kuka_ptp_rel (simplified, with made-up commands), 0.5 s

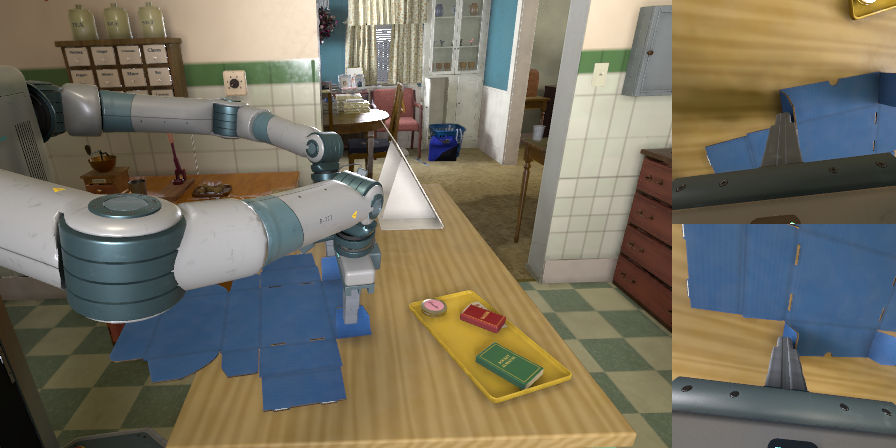R joints 80 34 -89 79 92 -75 44, 701 -177 59, 0 22 -97, 0 97 22, 0. L joints 82 23 -91 76 91 -73 52, 703 67 59, 0 -22 -98, 0 -98 22, 0. Torso joints 750. Base. Camera 585 -827 523, 13 91 -39, 99 -16 -3

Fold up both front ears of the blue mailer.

R: PTP_REL {A1 -4.51, A2 -1.39, A3 2.34, A4 -2.26, A5 1.42, A6 4.78, A7 -2.71}
L: PTP_REL {A1 -3.83, A2 -1.10, A3 1.07, A4 -2.29, A5 1.28, A6 5.94, A7 -2.78}
